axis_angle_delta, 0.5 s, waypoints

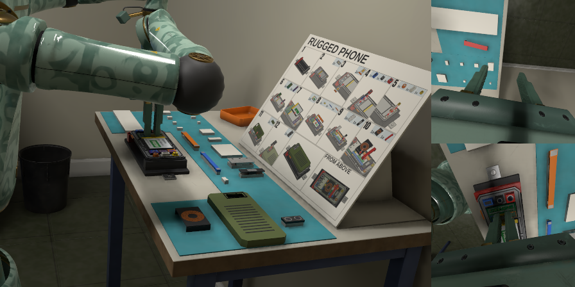R 434 -12 46, 0 -1 -100, 100 2 0, 9. L 500 291 113, 0 0 -100, 11 99 0, 58. Base. Camera 168 -1055 403, 35 88 -33, 94 -34 10

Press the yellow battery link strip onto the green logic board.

right position: 0.1 0.0 -0.2; rotation: 0.37 0.93 0.01 0.2; gripper: 1.9
left position: 0.1 0.0 -0.1; rotation: -0.16 0.98 -0.11 0.1
base: 0.0 0.0 0.0
